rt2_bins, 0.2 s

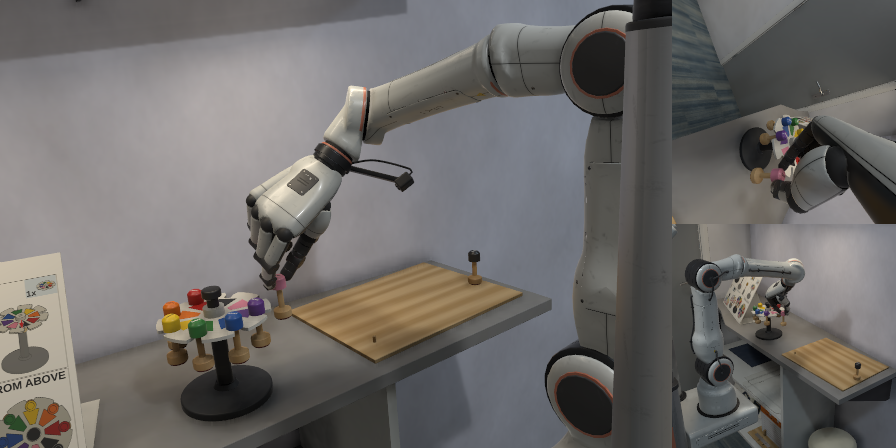R 520 184 167, 45 15 -88, -33 94 -1, 6, tips 21 48 176, 22 87 178, 9 63 90, -14 60 80, -31 60 72. Base. Camera -257 548 469, 82 -51 -26, -55 -83 -10

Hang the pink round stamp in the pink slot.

0 126 138 129 128 129 129 255 128 128 128 128 128 128 128 128 128 128 128 128 128 128 128 128 128 128
